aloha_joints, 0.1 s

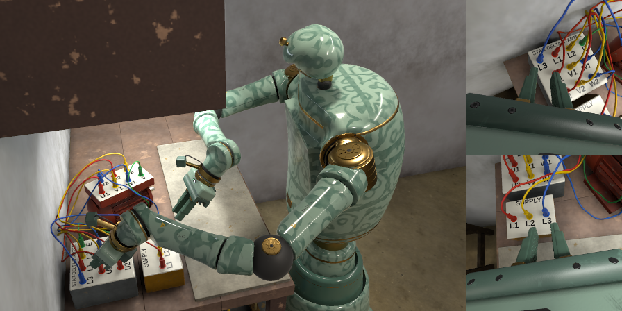R joints 86 1 -87 101 74 -111 121, 495 100 165, 63 14 -77, 21 -98 -1, 22. L joints 82 44 -70 77 92 -64 20, 694 257 175, 57 -31 -76, -47 -88 1, 22. Torso joints 297. Base. Camera 474 1096 1020, -11 -82 -56, -99 13 0
[1.435, 0.771, -1.223, 1.340, 1.613, -1.113, 0.348, 0.20, 1.501, 0.016, -1.524, 1.757, 1.292, -1.945, 2.117, 0.20, 0.297, 0.000, 0.000, 0.000]

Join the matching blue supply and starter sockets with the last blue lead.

[1.464, 0.869, -1.220, 1.508, 1.637, -1.182, 0.457, 0.57, 1.564, 0.013, -1.510, 1.873, 1.445, -2.092, 2.271, 0.57, 0.297, 0.000, 0.000, 0.000]
